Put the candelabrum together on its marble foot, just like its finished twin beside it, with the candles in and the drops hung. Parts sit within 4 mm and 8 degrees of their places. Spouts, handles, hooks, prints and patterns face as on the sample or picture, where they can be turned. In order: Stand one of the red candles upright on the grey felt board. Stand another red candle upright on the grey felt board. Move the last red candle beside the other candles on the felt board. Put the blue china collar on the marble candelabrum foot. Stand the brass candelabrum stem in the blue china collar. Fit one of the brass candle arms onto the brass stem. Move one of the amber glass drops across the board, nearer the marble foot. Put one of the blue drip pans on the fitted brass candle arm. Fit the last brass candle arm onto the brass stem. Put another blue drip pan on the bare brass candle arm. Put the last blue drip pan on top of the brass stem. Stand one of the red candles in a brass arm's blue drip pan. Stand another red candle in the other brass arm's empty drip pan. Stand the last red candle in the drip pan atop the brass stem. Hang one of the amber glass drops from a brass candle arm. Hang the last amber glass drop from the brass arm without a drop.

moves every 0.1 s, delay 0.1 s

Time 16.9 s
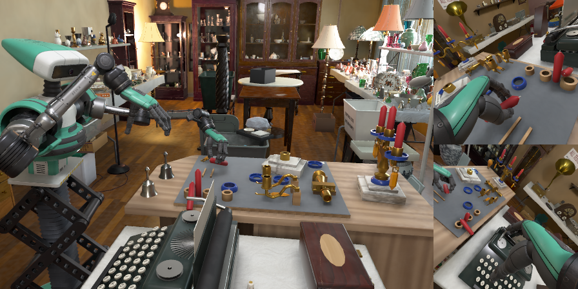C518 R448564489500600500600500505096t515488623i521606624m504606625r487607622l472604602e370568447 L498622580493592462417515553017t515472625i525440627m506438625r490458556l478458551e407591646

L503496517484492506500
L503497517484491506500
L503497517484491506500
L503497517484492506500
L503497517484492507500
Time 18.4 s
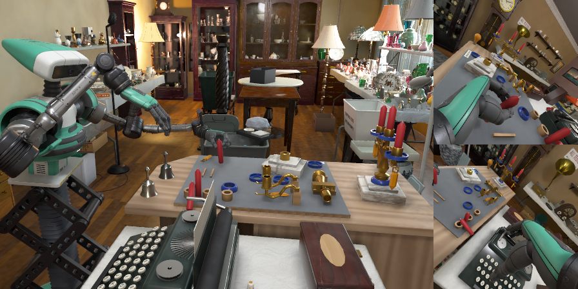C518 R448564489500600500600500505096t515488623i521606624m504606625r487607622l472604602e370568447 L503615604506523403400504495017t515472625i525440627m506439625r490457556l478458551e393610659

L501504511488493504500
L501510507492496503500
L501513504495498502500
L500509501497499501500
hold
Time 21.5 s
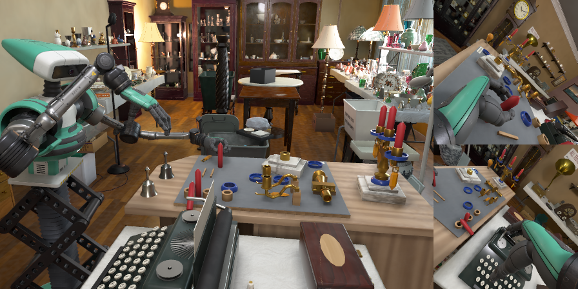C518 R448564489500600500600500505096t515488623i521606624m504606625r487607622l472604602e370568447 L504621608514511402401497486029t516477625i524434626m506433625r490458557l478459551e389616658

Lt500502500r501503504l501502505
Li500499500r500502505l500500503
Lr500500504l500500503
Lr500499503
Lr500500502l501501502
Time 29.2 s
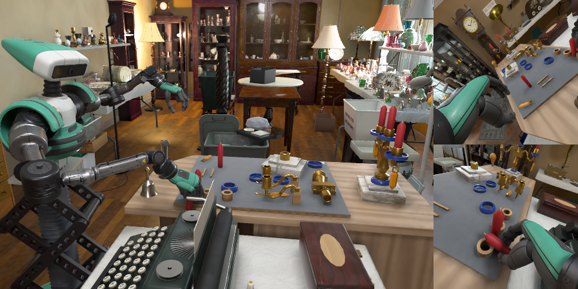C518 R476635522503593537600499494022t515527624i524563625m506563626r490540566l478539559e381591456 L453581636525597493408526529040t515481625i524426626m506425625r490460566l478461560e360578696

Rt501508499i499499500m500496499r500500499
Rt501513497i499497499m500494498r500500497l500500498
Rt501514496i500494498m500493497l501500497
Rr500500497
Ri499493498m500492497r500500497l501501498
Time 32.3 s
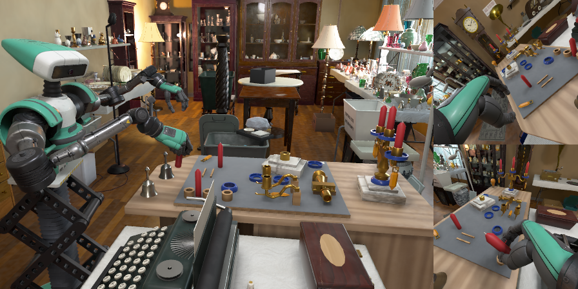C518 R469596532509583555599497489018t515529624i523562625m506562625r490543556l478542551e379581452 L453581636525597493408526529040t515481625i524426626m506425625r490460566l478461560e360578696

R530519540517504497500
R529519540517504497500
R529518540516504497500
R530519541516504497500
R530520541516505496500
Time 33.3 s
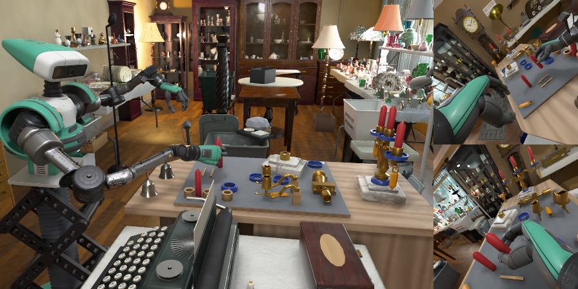C518 R503614577525535590597498474018t515529624i523562625m506562625r490543556l478542551e401608485 L453581636525597493408526529040t515481625i524426626m506425625r490460566l478461560e361578696

R520520528511503497500
R511521516506502499500 L500500500
R505518507502502500500
R501511502
R500504500
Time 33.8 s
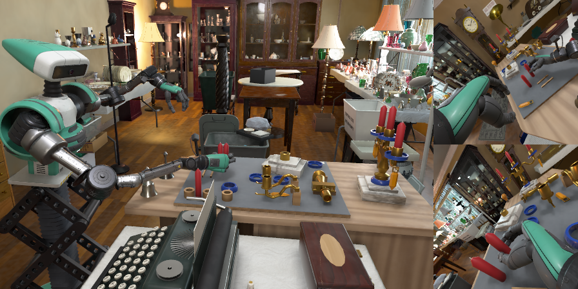C518 R510623588529522593595499470018t515529624i523562625m506562625r490543556l478542551e403614503 L454581636525597493408526529040t515481625i524426626m506425625r490460566l478461560e361578696

hold
hold
hold
R500502500501500499500
R499504500501500498500
R499505500501500498500
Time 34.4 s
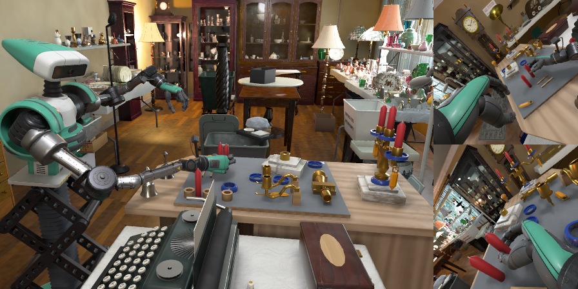C518 R510624588530521593595499470018t515529624i523562625m506562625r490543556l478542551e402615504 L454581636525597493408526529040t515481625i524426626m506425625r490460566l478461560e361578696

R500505500501500498500
R500505499501500499500
R500505499501500499500t500513497i500495498
R500505500501500499500
R500505500
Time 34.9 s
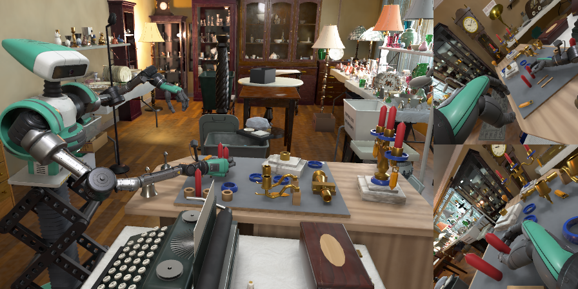C518 R510627587530519593595496470018t515529624i524562625m506562625r490543556l478542551e401617505 L454581636525597493408526529040t515481625i524426626m506425625r490460566l478461560e361578696

R500504500
R500504500
R500499500
hold
hold
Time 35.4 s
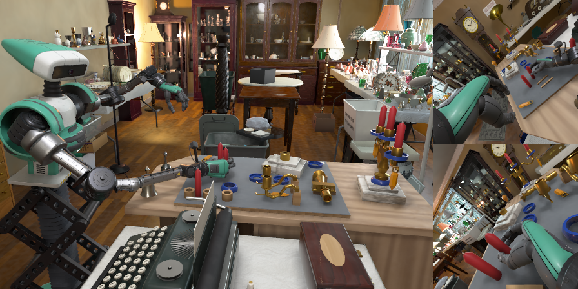C518 R510628588530519593595496470018t515529624i524562625m507562625r490543556l478542551e401617506 L453581636525597493408526529040t515481625i524426626m506425625r490460566l478461560e361578696

hold
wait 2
Rt500508498i499497499m499495498
Rt500501500i500499500m500499500
Rt500499500i500501500m500501500
R499500500t500499500i500502500m500502500
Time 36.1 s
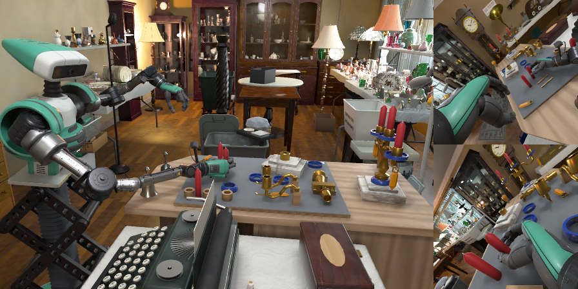C518 R510628588530519593595496470020t515528625i524563625m506563626r490543556l478542551e401617506 L454581636525597493408526529040t515481625i524426626m506425625r490460566l478461560e361578696

Rt500499500i500502500m500502500
Rt500498500i500503500m500503500
Rt500493500i500507500m500508500r500499502l500499502
Rt500493500i500508501m500509500r500499504l501498503
Ri500507501r500497505l501497504
Ri500504500r500499506l501498503
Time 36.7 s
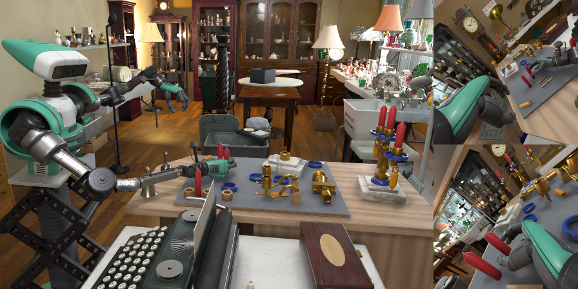C518 R510628588530519593595496470035t515521625i524570625m506571626r490542558l478541553e401617506 L454581636525597493408526529040t515481625i524426626m506425625r490460566l478461560e361578696

Rl500500504
Rr500501503
Rr500500502l500500503
Rr500500502
hold
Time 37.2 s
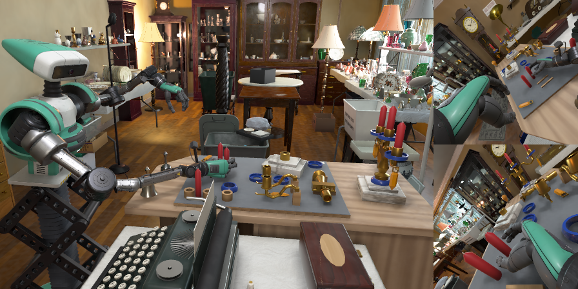C518 R510628588530519593595496470040t515519625i524574625m506574626r490541565l479539558e401617506 L454581636525597493408526529040t515481625i524426626m506425625r490460566l478461560e361578696

Rr500500501
hold
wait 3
R498493494t500499500i499501500m500501500
R496486488
R496482486
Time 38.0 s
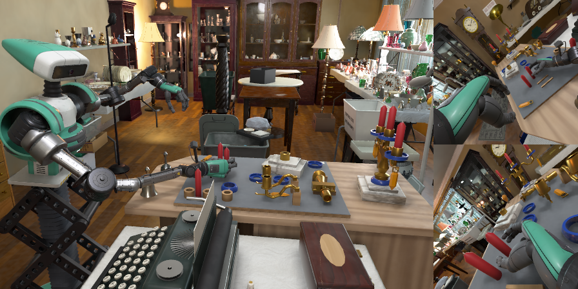C518 R510627587530519593595496470040t515519625i524575625m506574626r490541566l479539560e401617504 L454581636525597493408526529040t515481625i524426626m506425625r490460566l478461560e361578696

R496482488
R497481490
R497480491
R496477490499499500500
R494477487497498499500
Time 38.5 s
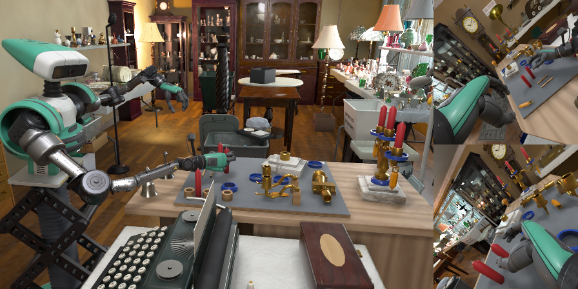C518 R508617580530519593595496470042t515519625i523575625m506575626r490541566l479539560e400616497 L454581636525597493408526529040t515481625i524426626m506425625r490460566l478461560e361578696

R491480482492496499500
R487486478487494499500
R485489476484492499500
R485491475483492499500
R485491474482492499500e497457469
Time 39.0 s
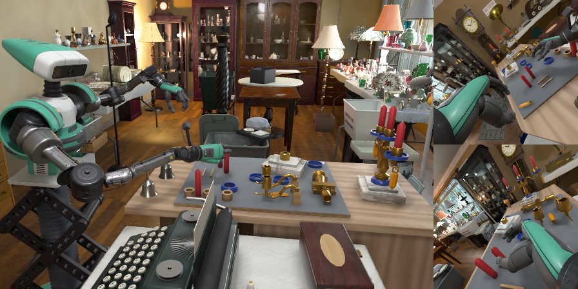C518 R502608570523535591597490479042t515519625i523575625m506575626r490541566l479539560e401602480 L454581636525597493408526529040t515481625i524426626m506425625r490460566l478461560e361578696

R484491475482492499500e495462475
R485490476483492499500
R485490477483492499500
R485491478483491499500
R487491478483491499500
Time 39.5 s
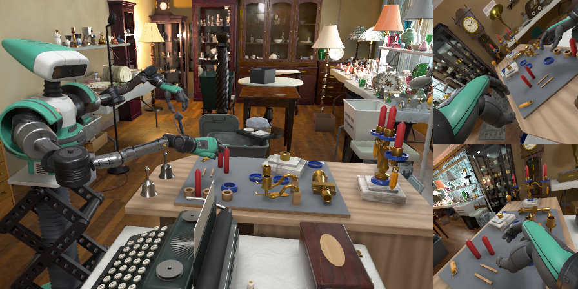C518 R493604556513562578599484496042t515519625i523575625m506575626r490541566l479539560e397584467 L454581636525597493408526529040t515481625i524426626m506425625r490460566l478461560e361578696

R489492480483492499500
R489493481482492498500
R490495482482492498500
R491495483483493499500
R493496484483493499500
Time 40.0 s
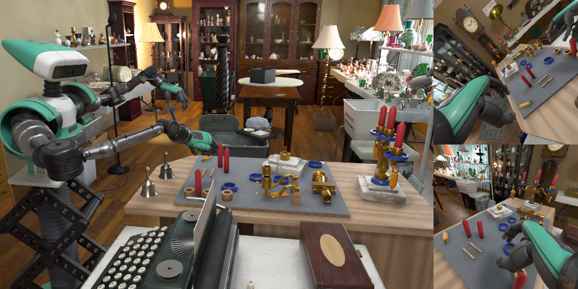C518 R487601545504584555597484517042t515519625i523575625m506575626r490541566l479539560e394578463 L454581636525597493408526529040t515481625i524426626m506425625r490460566l478461560e361578696

R495498486483492499500
R496499487483492499500
R497500489483492499500
R498501490483493499500e505489505
R498503490484493499500
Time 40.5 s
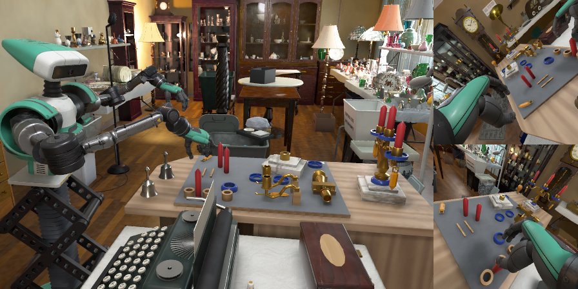C518 R483601536500597526593491535042t515519625i523575625m506575626r490541566l479539560e395573464 L454581636525597493408526529040t515481625i524426626m506425625r490460566l478461560e361578696

R498506491485494499500
R498510493488495499500
R498513495492496499500
R499515497496498500500
R500509499
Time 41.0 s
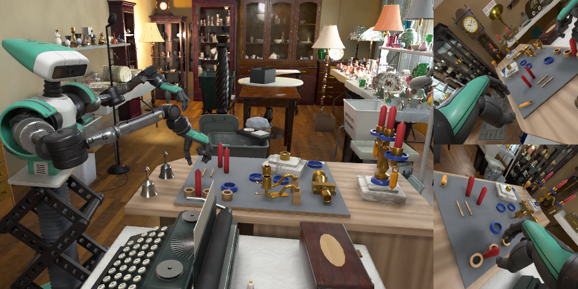C518 R482605531500600502589499546042t515519625i523575625m506575626r490541566l479539560e397571465 L454581636525597493408526529040t515481625i524426626m506425625r490460566l478461560e361578696

R500503500
hold
hold
R501507500499500499500
R502516501
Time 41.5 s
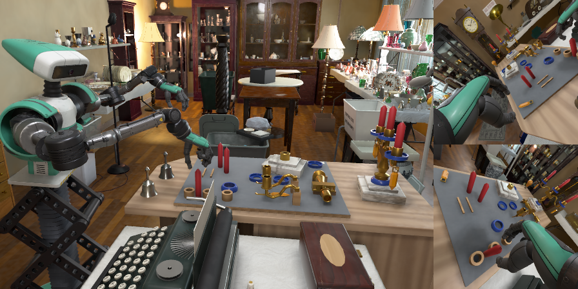C518 R482608530500600501589500546042t515519625i523575625m506575626r490541566l479539560e397572465 L454581636525597493408526529040t515481625i524426626m506425625r490460566l478461560e361578696

R501521501
R501521500
R500520500
R500517500
R500511500
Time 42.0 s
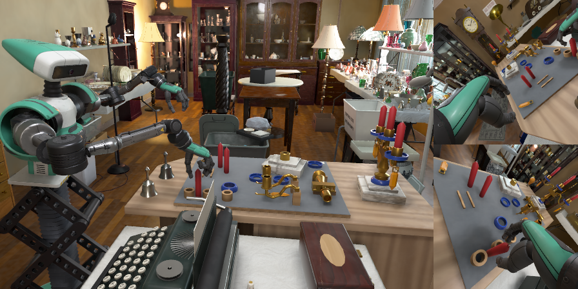C518 R483618531501600500589499546042t515519625i523575625m506575626r490541566l479539560e397576465 L454581636525597493408526529040t515481625i524426626m506425625r490460566l478461560e361578696

hold
hold
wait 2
Rt500504500i500498500m500496500
Rt500506500i500495500m500494500
Rt500506500m500494500
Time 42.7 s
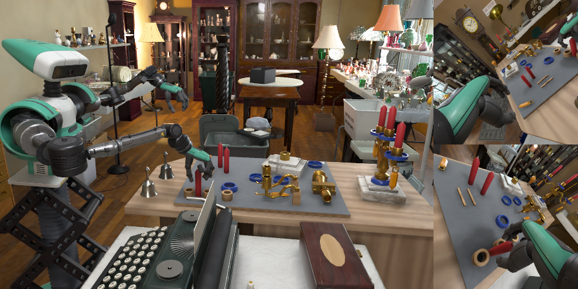C518 R483621531501600500589499546038t515521625i523574625m506573626r490541566l479539560e397577465 L454581636525597493408526529040t515481625i524426626m506425625r490460566l478461560e361578696

Rt500505500i500496500m500494500
Rt500505500i500496500m500494500
Rt500505500i500496500m500494500
Rt500505499i500495500m500494499
Rt500505499i500495500m500494499
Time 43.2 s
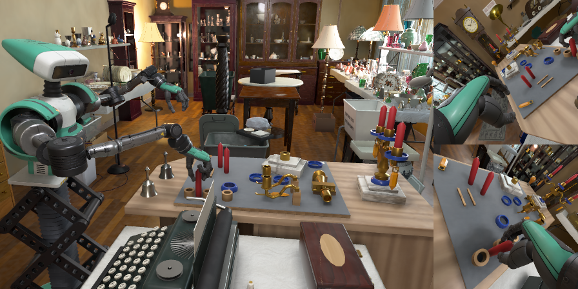C518 R483621531501600500589499546021t515529625i523567625m506563626r490541566l479539560e397577465 L454581636525597493408526529040t515481625i524426626m506425625r490460566l478461560e361578696

Rt500499500i500495500m500499500
Rt500499500i500495500
Rt500502500i501500500m500498499
Rt501509498i500499499m500496498r500500499l500500499
Rt501513497i499497499m500494498r500500497l501500497
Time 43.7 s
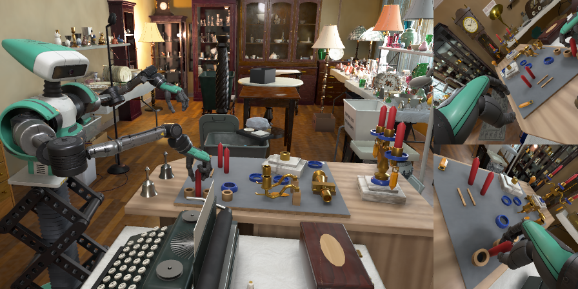C518 R483621531501600500589499546018t515529625i524563626m506561626r490541566l479539560e397577465 L454581636525597493408526529040t515481625i524426626m506425625r490460566l478461560e361578696

Rt501511497i499496499
Ri499495499m499494498r500500497l501501497
Rr500500497l501501497
Rt500510497r500500497
Rt500511497i499494498r500500497l500500498
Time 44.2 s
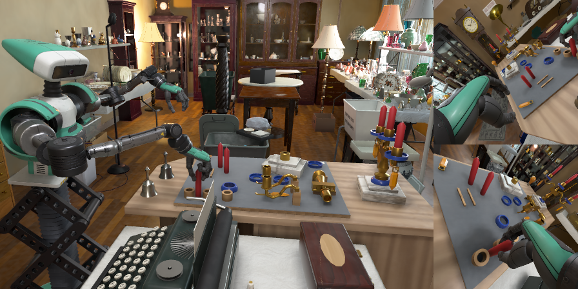C518 R483621531501600500589499546016t515531624i523563626m506561626r490541561l479540555e397577465 L454581636525597493408526529040t515481625i524426626m506425625r490460566l478461560e361578696

Rm500494497r500500497l500500498
R499498500l500500498
R500491500r499501498l500501498e500493500
R500483500t501512497m500494498
R500478500t501513496r500501499l500501499
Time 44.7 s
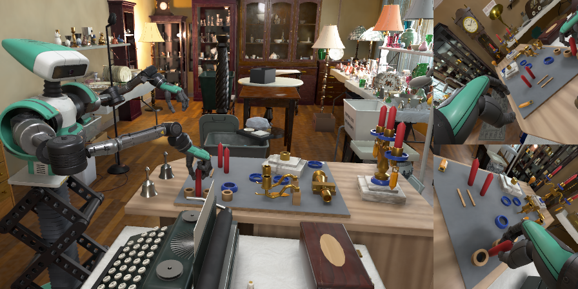C518 R483618531501600500589499546016t515531624i523562625m506560625r490541558l479540552e397576465 L454581636525597493408526529040t515481625i524426626m506425625r490460566l478461560e361578696

R500478501r500501499l500501499
R504479506500501500500
R509483513500503500500i499493498m500493497r500501499
R518492526500507500500t501513496r500501499
R526501538500510500500
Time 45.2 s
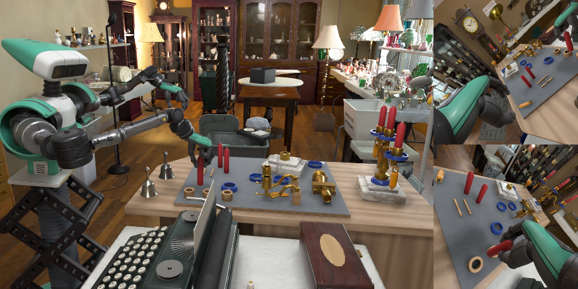C518 R486608534501600500590499543016t515531624i523562625m506560625r490542556l478541551e399572468 L453581636525597493408526529040t515481625i524426626m506425625r490460566l478461560e360578696

R529505545501511499500t501514496
R530506546501511499500e525496549
R530507545501512499500e522496553
R529505544500512498500e518498558
R525508539500510499500e512501556
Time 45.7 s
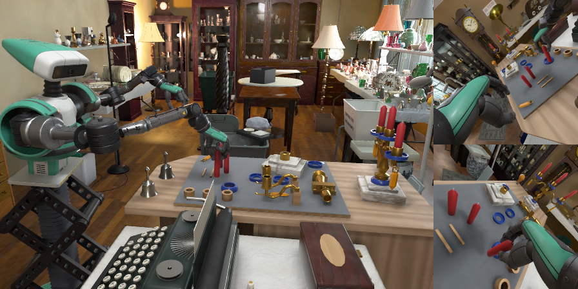C518 R502611558500600502597499523016t515531624i523562625m506560625r490543556l478541551e413570493 L454581636525597493408526529040t515481625i524426626m506425625r490460566l478461560e361578696

R521509532501508499500
R513515519
R506516508500502499500
R502510501
R500503500
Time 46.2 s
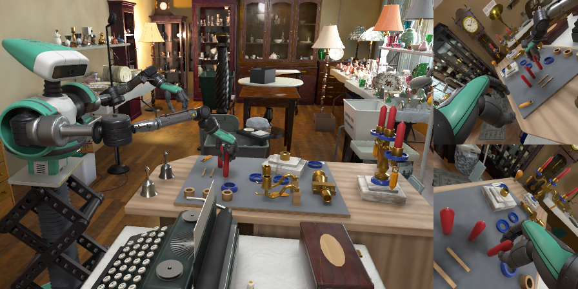C518 R510618570501600502599499513016t515531624i523562625m506560625r490543556l478541551e417572515 L454581636525597493408526529040t515481625i524426626m506425625r490460566l478461560e361578696

R500501500500500499500
R500500500
R500500500
R499501500500500499500
R499504500
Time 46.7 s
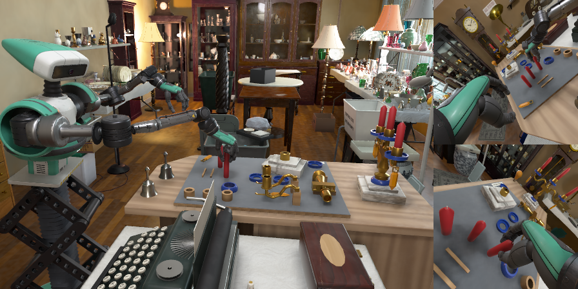C518 R510618570502600502599498513016t515531624i523562625m506560625r490543556l478541551e417573514 L454581636525597493408526529040t515481625i524426626m506425625r490460566l478461560e361578696

R499505500499500498500
R499504500
R500504500
R500504500
R500504500
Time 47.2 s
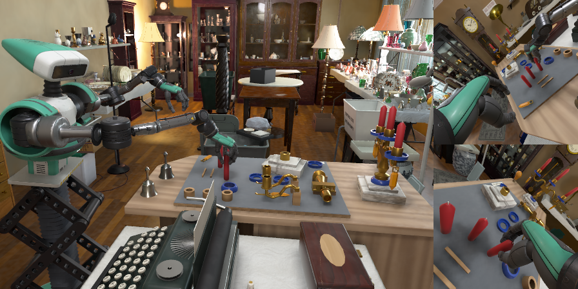C518 R510621570504600501599496513016t515531624i523562625m506560625r490543556l478541551e417574513 L454581636525597493408526529040t515481625i524426626m506425625r490460566l478461560e361578696

R499504500
R500499500
R500499499
R500500500
hold
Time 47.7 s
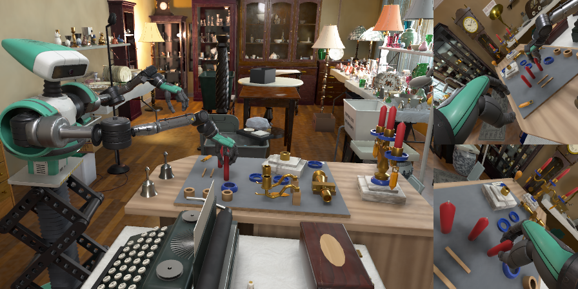C518 R510621570504600501599496513015t515531624i523562625m506560625r490543556l478541551e417574513 L454581636525597493408526529040t515481625i524426626m506425625r490460566l478461560e361578696

hold
hold
Rt500512497i499494498m500494498
Rt500505499i500497499m500497499
Rt500499500i500501500m500501500
hold
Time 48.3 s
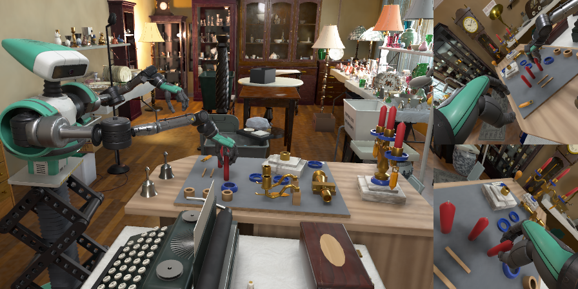C518 R510621570504600501599496513017t515530624i524562625m506561626r490543556l478541551e417574513 L454581636525597493408526529040t515481625i524426626m506425625r490460566l478461560e361578696

Rt500499500i500502500m500502500
Rt500498500i500502500m500502500
Rt500496500i500505500m500505500r500500501
Rt500490500i500510500m500512500r500497503l500499501
Rt500492500i500508500r500498506l500498505
Rm500506500r500499504l500499504
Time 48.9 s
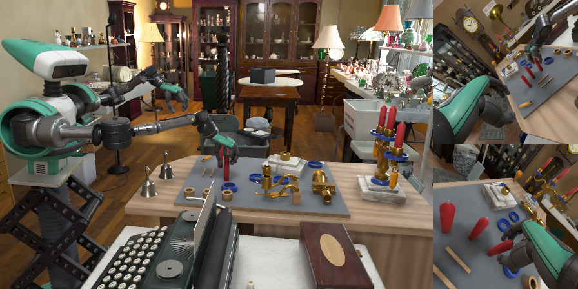C518 R510621570504600501599496513034t515522624i524572625m506571626r490541558l478541551e417574513 L454581636525597493408526529040t515481625i524426626m506425625r490460566l478461560e361578696

Rr500500503l501499506
Rr500500502
Rr500500502l501499504
Rr500500502l500500502
Rr500500502
Rr500500502
hold
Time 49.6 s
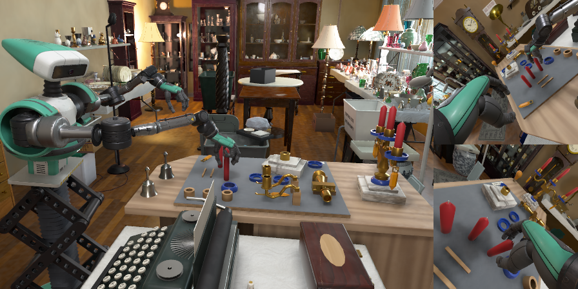C518 R510621570504600501599496513040t515519624i524574625m506574626r490540565l479539560e417574513 L454581636525597493408526529040t515481625i524426626m506425625r490460566l478461560e361578696

hold
R499492500
R499483500
R499477500
R499476499
R496476496500500499500
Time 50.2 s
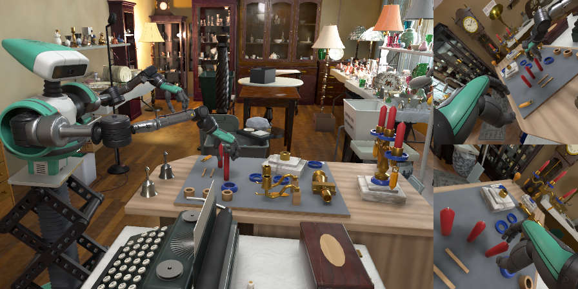C518 R510615570504600501599496513040t515519624i524574625m506574626r490540565l479539560e417572513 L454581636525597493408526529040t515481625i524426626m506425625r490460566l478461560e361578696

R491475491
R482476480500499498500
R472476470501498496500e489489445
R465478463501498496500
R462480461501498497500
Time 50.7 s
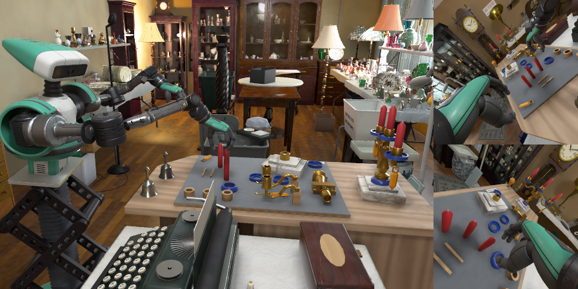C518 R502602562509600501599491514040t515519624i524574625m506574626r490540565l479539560e414567497 L454581637525597492408526529040t515481625i524426626m506425625r490460566l478461560e361578696

R462483461501498497500
R463485461501498496500
R463487460500498496500
R462488460500498497500
R462489460501498497500e458499460
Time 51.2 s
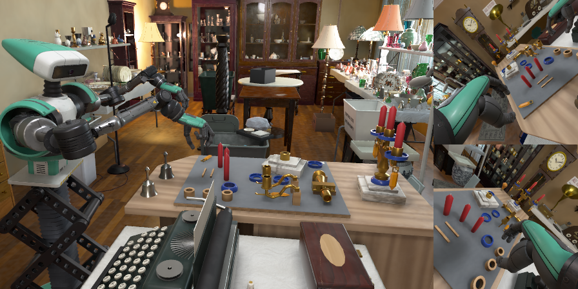C518 R482593541518598503597482518040t515519624i524574625m506574626r490540565l479539560e399566468 L454581636525597492408526529040t515481625i524426626m506425625r490460566l478461560e361578696

R463490460501498497500
R466490464501498497500
R470492469501498498500
R478494476500499498500
R485496483500499499500
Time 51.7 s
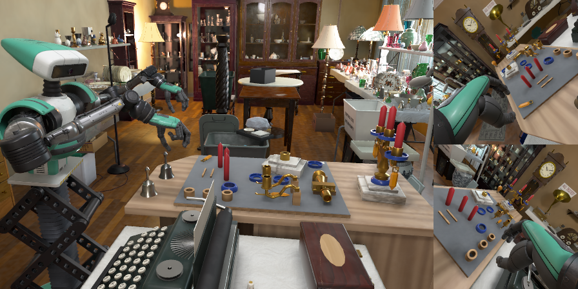C518 R463587521524597505595475520040t515519624i524574625m506574626r490540565l479539560e376567450 L453581636525597492408526529040t515481625i524426626m506425625r490460566l478461560e360577696

R491498491
R497499496
hold
hold
hold
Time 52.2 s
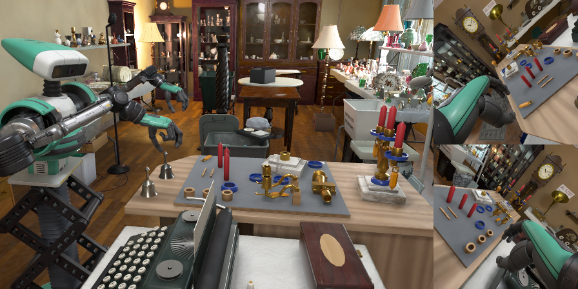C518 R459586516525597506594474521040t515519624i524574625m506574626r490540565l479539560e369568447 L454581636525597493408526529040t515481625i524426626m506425625r490460566l478461560e360577696

R499495500 L499495500
R499487500500500499500e501498501 L499487500e503498498
R499479500e502495502 L499479500500500499500e504494496
R499474500e503490503 L499473500e505490495
R499476500e503489503 L499476500e505489495
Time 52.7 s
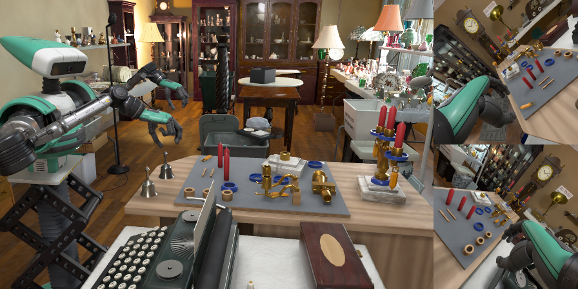C518 R459581516526596506594473521040t515519624i524574625m506574626r490540565l479539560e370567447 L453576636525596493408526529040t515481625i524426626m506425625r490460566l478461560e362576695

R500481500e502489503 L500481500e503487496
R501484500e501489502 L501484500e501487497
R501484500e501491503 L501485500e502489496
R501483500e502491503 L501483500e502488495
R500485500e501491503 L500485500e500487496
